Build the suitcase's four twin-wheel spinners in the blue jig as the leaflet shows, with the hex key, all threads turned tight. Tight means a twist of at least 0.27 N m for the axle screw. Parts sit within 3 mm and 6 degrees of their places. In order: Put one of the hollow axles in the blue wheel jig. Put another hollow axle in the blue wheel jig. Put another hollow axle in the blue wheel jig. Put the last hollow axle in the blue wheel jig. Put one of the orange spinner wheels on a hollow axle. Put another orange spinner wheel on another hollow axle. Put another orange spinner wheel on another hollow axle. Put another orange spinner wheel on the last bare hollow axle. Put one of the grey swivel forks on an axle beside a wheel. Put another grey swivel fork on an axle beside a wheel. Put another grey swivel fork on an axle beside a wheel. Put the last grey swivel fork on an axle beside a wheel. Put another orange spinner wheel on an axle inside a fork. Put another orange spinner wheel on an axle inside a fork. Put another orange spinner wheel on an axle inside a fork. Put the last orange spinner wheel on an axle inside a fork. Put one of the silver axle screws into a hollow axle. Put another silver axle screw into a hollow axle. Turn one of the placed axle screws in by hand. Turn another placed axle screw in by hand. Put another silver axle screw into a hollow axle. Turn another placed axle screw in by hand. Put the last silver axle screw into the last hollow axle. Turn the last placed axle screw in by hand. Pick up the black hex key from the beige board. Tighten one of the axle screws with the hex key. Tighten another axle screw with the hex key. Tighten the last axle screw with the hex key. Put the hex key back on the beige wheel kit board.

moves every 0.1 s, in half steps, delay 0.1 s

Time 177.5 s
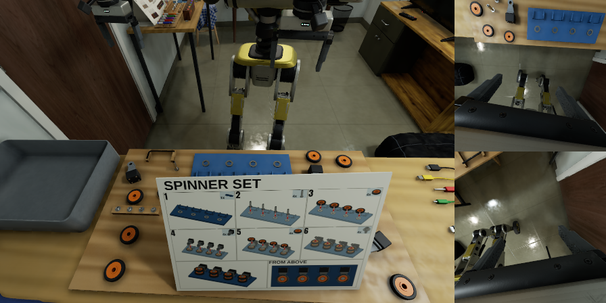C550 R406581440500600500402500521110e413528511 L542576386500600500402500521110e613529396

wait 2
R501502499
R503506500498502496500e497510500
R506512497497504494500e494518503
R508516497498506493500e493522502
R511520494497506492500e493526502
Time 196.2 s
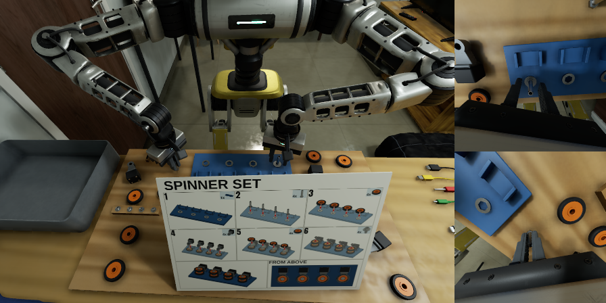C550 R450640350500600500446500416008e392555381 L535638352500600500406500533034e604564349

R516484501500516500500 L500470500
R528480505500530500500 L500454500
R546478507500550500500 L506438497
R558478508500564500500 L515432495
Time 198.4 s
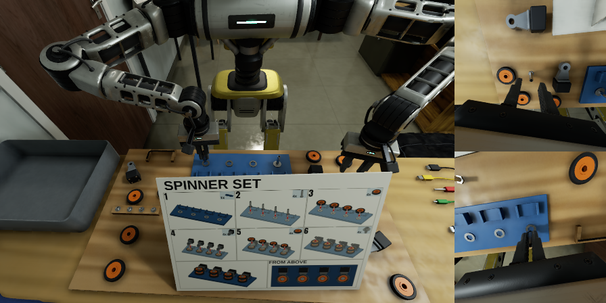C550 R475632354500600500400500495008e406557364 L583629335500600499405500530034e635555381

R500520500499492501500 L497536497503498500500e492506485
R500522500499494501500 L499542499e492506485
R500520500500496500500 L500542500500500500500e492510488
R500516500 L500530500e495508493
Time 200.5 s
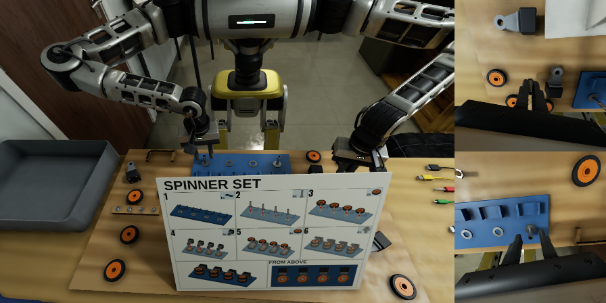C550 R475631354500600500401500490034e406557364 L575630334500600500403500526008e631555374

R469450501 L383496512501482501500e432502421
R450462500e459472547 L381498529501480501500e426508426
R429476500e447480566 L384496543500480500500e422512434
R412488501e441492587 L384496551499480501500e417514439
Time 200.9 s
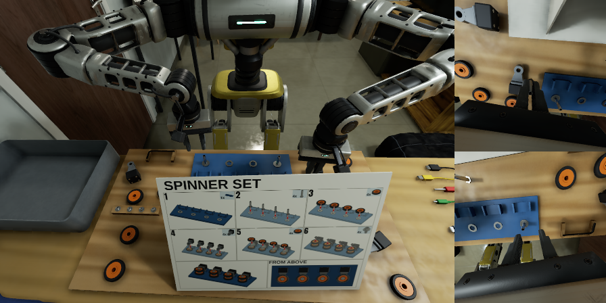C550 R468620354500600500401500490034e399551371 L551628336500600501401500513008e618556358

R401498501e444500598 L385498554499480501500
R397502503 L387502554501482501500
R395502501 L401506548501484501500
R394502500 L422510537500486500500
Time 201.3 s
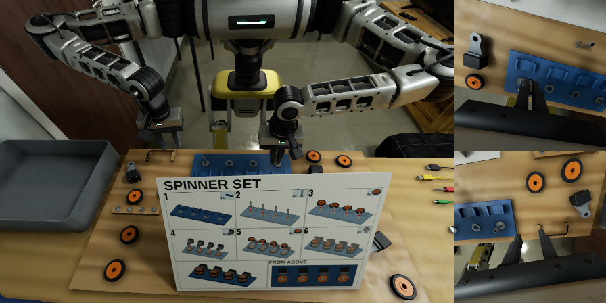C550 R451619354500600500401500490034e388550391 L530628345501600500400501500008e598560345

R397502500 L449514526500490500500
R398502501 L472514512
R408502502 L490510505500498503500
R422502502 L497504500
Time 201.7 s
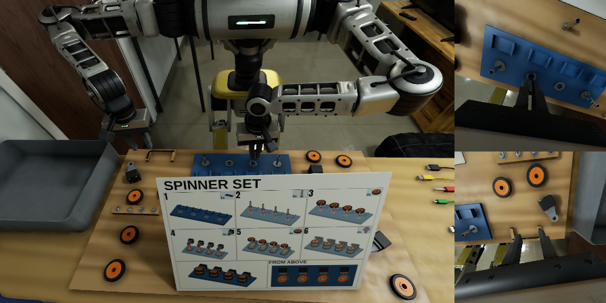C550 R426619354500600500401500490034e383552411 L515631353501600501400501492008e585564342

R443500499
R462500500
R480500501
hold
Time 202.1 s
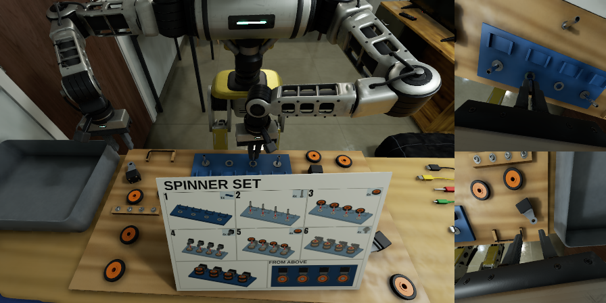C550 R414619354500600500401500490034e383552419 L514631353500600500400500491008e585564342

hold
R500500500
hold
L500502500
L500506500
L501514501
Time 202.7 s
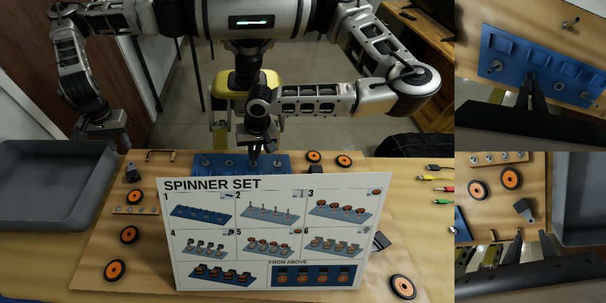C550 R412619354500600500401500490034e383552419 L514631353500600500400500491008e585564342

L501520501500502497500
L500524500
L500522500
L500518500
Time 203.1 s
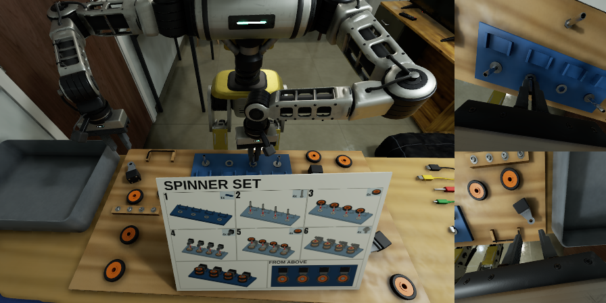C550 R412619354500600500401500490034e383552419 L515635353501600500400501492008e584566342

L500512500
L500506500
hold
hold
L500502500500500500540
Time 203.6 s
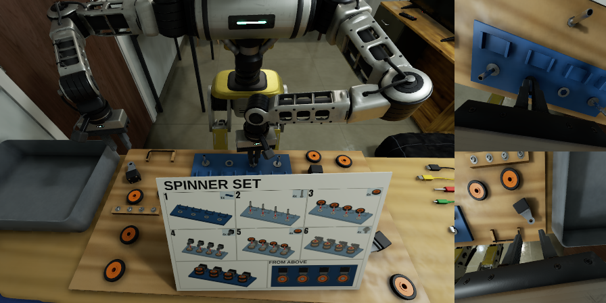C550 R412619354500600500401500490034e383552419 L515638353501600500400501492008e584568342

L500502500500500500540
L500502500500500500540
L500500500500500500517
hold
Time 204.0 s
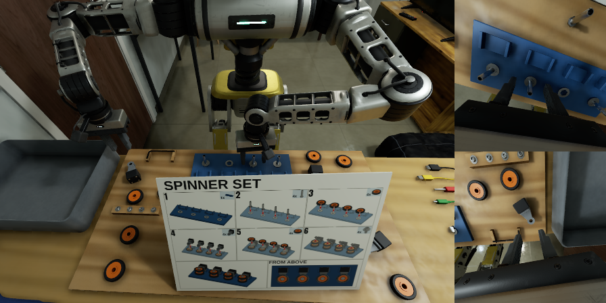C550 R412619354500600500401500490034e383552419 L515638353501600500400501492063e584568342

hold
R508502497 L500498500
R521502492 L500496500
R542504484 L500486500
R570506475500498500500 L500474500
